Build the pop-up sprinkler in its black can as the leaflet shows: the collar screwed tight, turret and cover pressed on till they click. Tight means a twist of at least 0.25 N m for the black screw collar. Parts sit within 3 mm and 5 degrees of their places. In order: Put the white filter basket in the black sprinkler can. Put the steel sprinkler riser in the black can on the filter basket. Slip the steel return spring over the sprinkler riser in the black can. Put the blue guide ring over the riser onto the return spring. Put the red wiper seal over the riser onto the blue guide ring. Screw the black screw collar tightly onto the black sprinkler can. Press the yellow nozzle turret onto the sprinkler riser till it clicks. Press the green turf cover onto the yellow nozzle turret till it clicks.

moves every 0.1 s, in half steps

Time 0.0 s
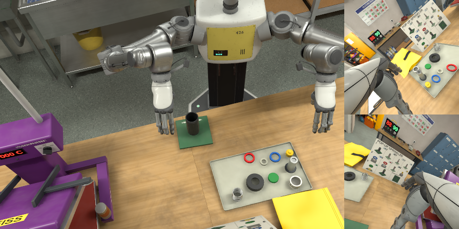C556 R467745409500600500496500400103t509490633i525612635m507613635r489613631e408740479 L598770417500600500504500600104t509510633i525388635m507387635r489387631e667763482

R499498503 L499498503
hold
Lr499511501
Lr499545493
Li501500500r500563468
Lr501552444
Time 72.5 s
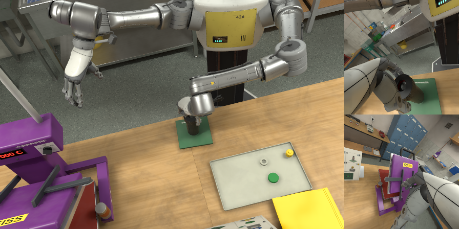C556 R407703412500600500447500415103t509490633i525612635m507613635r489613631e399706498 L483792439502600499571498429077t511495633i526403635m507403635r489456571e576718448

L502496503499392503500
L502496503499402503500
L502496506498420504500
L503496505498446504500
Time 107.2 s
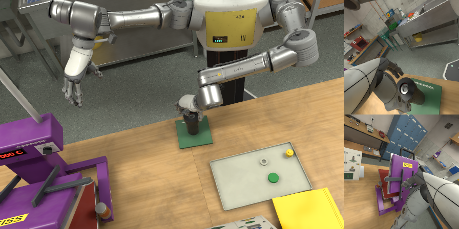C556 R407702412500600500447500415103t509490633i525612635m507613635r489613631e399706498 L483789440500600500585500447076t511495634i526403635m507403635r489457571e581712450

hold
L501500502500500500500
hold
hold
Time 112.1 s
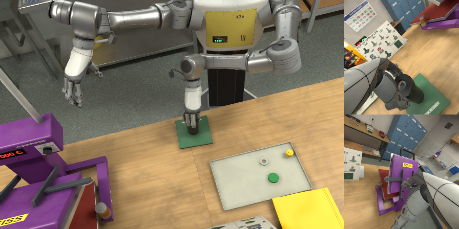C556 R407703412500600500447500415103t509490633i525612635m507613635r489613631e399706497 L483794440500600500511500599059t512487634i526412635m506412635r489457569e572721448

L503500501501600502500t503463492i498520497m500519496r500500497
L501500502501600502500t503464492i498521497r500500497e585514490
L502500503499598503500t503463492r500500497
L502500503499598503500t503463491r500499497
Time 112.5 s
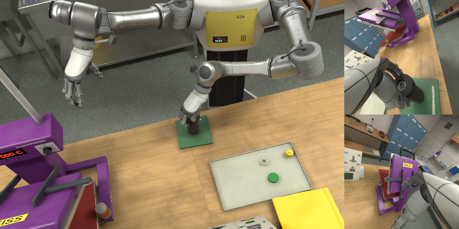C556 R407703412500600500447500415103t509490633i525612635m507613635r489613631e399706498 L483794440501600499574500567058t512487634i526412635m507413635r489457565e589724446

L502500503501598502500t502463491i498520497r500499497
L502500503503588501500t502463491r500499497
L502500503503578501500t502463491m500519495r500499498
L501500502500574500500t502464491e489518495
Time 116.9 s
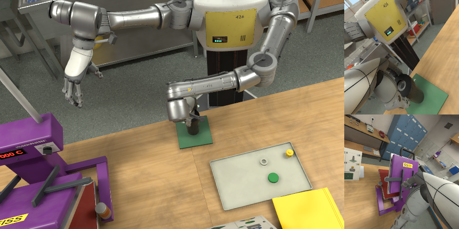C556 R407703412500600500447500415103t509490633i525612635m507613635r489613631e399706497 L483794440499600500479500402058t512487634i525412636m506413635r489453560e552738452

L504496502499504498500t499463491
L504496502499512498500t499463491
L504498502498522501500t498463491e472494512
L504498502498522501500t498463491e473488514
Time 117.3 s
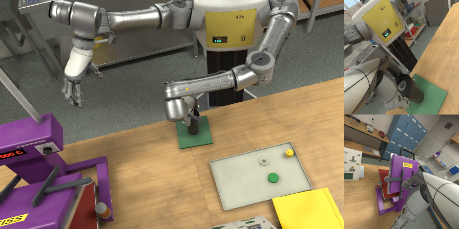C556 R407703412500600500447500415103t509490633i525612635m507613635r489613631e399706498 L483794440500600500473500404058t513487634i525412636m506413635r489453560e550737452

L505496504500516500500t498464491
Lt498464491e480492509
L506498501497508499500t498463491
Lt498464492
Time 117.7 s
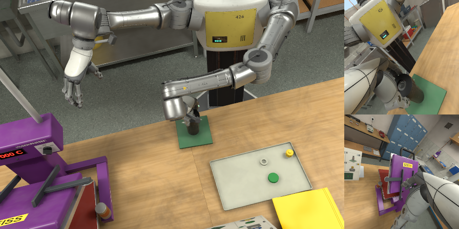C556 R407703412500600500447500415103t509490633i525612635m507613635r489613631e399706497 L483794440500600500468500405058t513486634i525412636m506413635r489453560e548735453

Lt497464492
Lt497472495i500516498m501514497
Lt499491499i500505500m500505499
L506496501t500501500i500499500m500499500
hold
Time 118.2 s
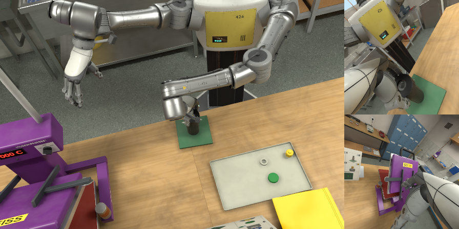C556 R407703412500600500447500415103t509490633i525612635m507613635r489613631e399706497 L483794440500600500467500405060t512488634i525410636m505412635r489453560e548735454

hold
L505498504500502500500t500501500i500499500m501500500
Lt500502500i500498500m501498500
Lt499507500i500494500m501494500r500501503
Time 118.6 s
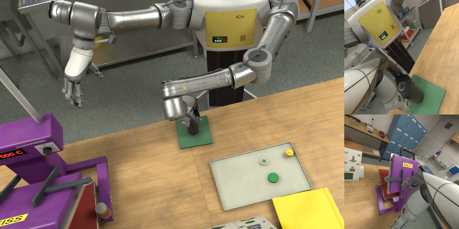C556 R407703412500600500447500415103t509490633i525612635m507613635r489613631e399706497 L483794440500600500466500406065t512490634i525408636m506409636r489453561e548735454

Lt499508500i500491500m501490500r500501506
L502498503t499508500i501490500m500490500r500501506
Lt499504500i501495500m500495500r500501506
Lt500501500i501499500m500499500r500502505
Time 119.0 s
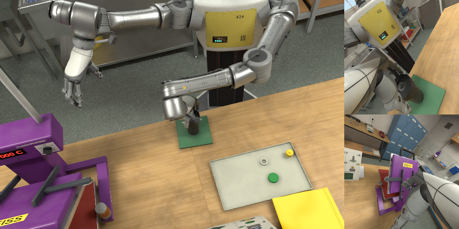C556 R407703412500600500447500415103t509490633i525612635m507613635r489613631e399706498 L483794440500600500466500406084t511499634i526398636m506399636r489455568e548735454

Li500502500m500501500
hold
Lr500500501
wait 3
L502494503
L502480503
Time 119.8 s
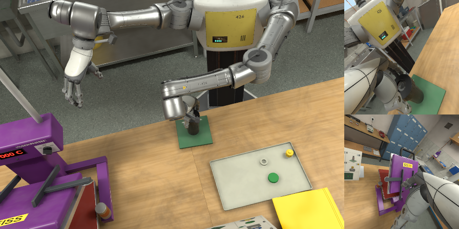C556 R407703412500600500447500415103t509490633i525612635m507613635r489613631e399706498 L483794440500600500466500406082t511498634i526400636m506400636r489456571e548734454

L502464503
L504446502
L505438504
L505456504
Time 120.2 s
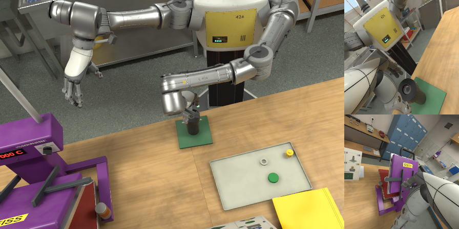C556 R407703412500600500447500415103t509490633i525612635m507613635r489613631e399706498 L483784440500600500466500406082t511498634i526400636m506400636r489456571e548730454

L502482503
hold
hold
hold
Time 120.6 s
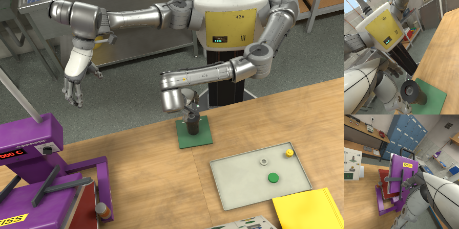C556 R407703412500600500447500415103t509490633i525612635m507613635r489613631e399706498 L483782439500600500466500406082t511498634i526400636m506400636r489456571e548729454

hold
Lm500501500
Lt500503500i498497500m499515497
Lt499507500i494492500m499539481
Lt498510500i493490499m500546460
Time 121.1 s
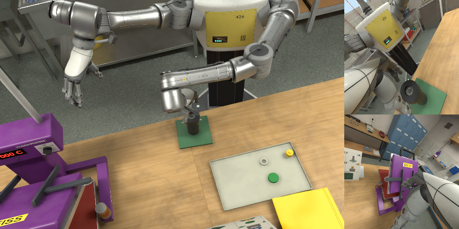C556 R407703412500600500447500415103t509490633i525612635m507613635r489613631e399706498 L483782440500600500466500406075t510503634i522393636m505430623r489456571e548729454

Lt498509499i493492498m501533451
Lt499505499
hold
Lm500501496
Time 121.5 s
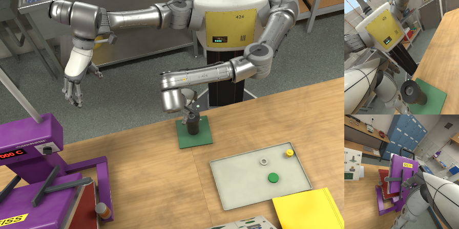C556 R407703412500600500447500415103t509490633i525612635m507613635r489613631e399706498 L483782440500600500466500406074t509510633i516388634m507453581r489456571e548729454

hold
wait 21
L534502493500490500500t500497501i500504501e530496487
L565504482500480500500t501493501i500509502
L592506471501472502500t501490501i500512501
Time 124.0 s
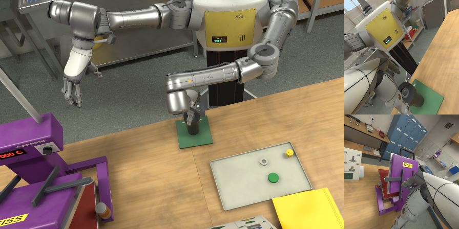C556 R406703412500600500447500415103t509490633i525612635m507613635r489613631e399706497 L487783438500600500470500404071t509509633i516390635m507453580r489456571e556728451

L602508469501466502500t502489500i500512500e613504466
L605510469500464500500t502490500i500511498e614500475
L603510470500466500500t502491497i500510494e607502482
L601512470500466500500t502491494i500510492e605506491
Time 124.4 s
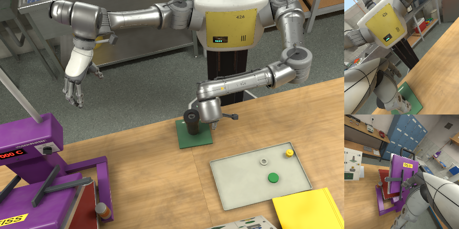C556 R407703412500600500447500415103t509490633i525612635m507613635r489613631e399706498 L507785431500600499494499400049t511495634i516407634m507453580r489456571e581727445

L602514469502466499500t502490491i500509490e603510497
L604518467503466501500t502490491i500504495e599512502
L602524469501466502500t501496495i500504497e595514508
L601528470500464500500t500498497i500503499e590518511
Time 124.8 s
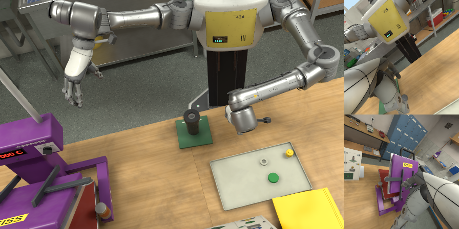C556 R407703412500600500447500415103t509490633i525612635m507613635r489613631e399706498 L531790423499600500522500403030t514481623i516417624m507453580r489456571e604729446

L598528469500464500500e583514515
L598532469500466500500t500498499
L597534472500466500500t500497500
L597536472500466500500t500499501i500502500
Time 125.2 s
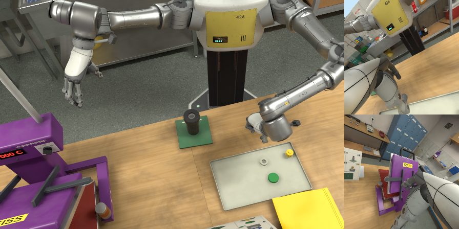C556 R407703412500600500447500415103t509490633i525612635m507613635r489613631e399706498 L551797416499600500547500412028t515480622i517420623m507453580r489456571e623732450

L596538470500466500500t500496500i501505499m500500498r500500499e562520523
L596538470500466500500t500499500i500500501m501500500r500501500e555516523
L593538470500464500500t500498499i500502500m501500500r500500499e550516524
L587544474500466500500i500497501m500500501r500500501
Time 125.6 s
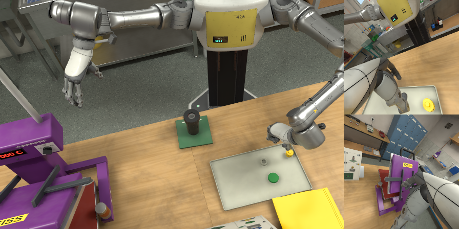C556 R407703412500600500447500415103t509490633i525612635m507613635r489613631e399706498 L571805410499600500568501427025t515478622i517422624m507453580r489457571e636736456

L575548478499468498500i500498500
L549548486499472498500
L524538496500480500500t500501501
L506520501498490501500
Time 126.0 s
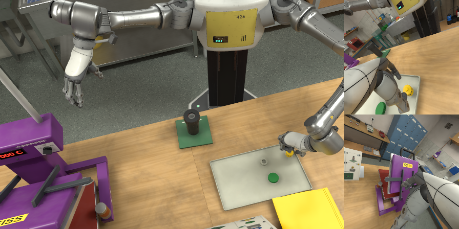C556 R407703412500600500447500415103t509490633i525612635m507613635r489613631e399706498 L582815406500600501581501442025t515478622i517420624m507453580r489457572e643741460

L501506502
hold
hold
L499506503
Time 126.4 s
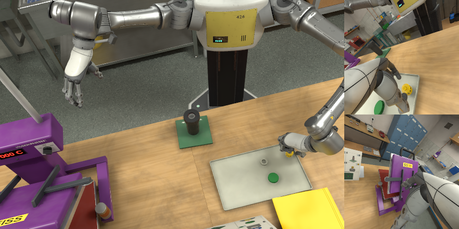C556 R407703412500600500447500415103t509490633i525612635m507613635r489613631e399706498 L582816406499600500582500443026t515479623i517420624m507453580r489457572e644741460

L499516503
L499524503e489514491
L501526502e488510494
L501524502
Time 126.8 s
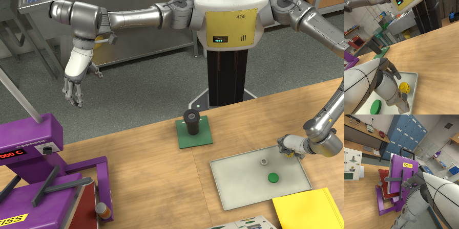C556 R407703412500600500447500415103t509490633i525612635m507613635r489613631e399706498 L582820406499600500582500443026t515479623i517420624m507453580r489457572e643743459

L501518502
hold
hold
hold
